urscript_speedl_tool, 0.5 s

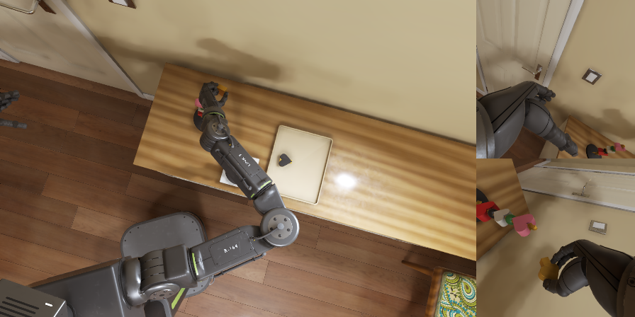R -45 1034 338, 52 54 66, -82 10 57, 26, tips 14 21 104, 21 60 105, 5 60 105, -9 36 47, -18 35 43. L -552 867 233, 81 53 24, 40 -20 -89, 81, tips 13 10 103, 18 -89 104, 3 -89 105, -11 -90 102, -24 -88 86. Base. Camera 1357, 1 99 12, 100 -1 0

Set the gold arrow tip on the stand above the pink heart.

speedl(in_tool([0.040, 0.062, -0.045, -0.15, -0.34, -0.61]), a=5) # right
rq_move(218) # right
set_thumb([0.000, 0.000, 0.000]) # right
set_index([0.000, 0.000, 0.000]) # right
set_middle([0.000, 0.000, 0.000]) # right
set_ring([0.000, 0.000, 0.000]) # right
set_little([0.000, 0.000, 0.000]) # right
speedl(in_tool([0.000, 0.000, -0.001, 0.00, 0.00, 0.00]), a=5) # left
rq_move(0) # left
set_thumb([0.000, 0.000, 0.000]) # left
set_index([0.000, 0.000, 0.000]) # left
set_middle([0.000, 0.000, 0.000]) # left
set_ring([0.000, 0.000, 0.000]) # left
set_little([0.000, 0.000, 0.000]) # left
set_base([0.000, 0.000, 0.000])
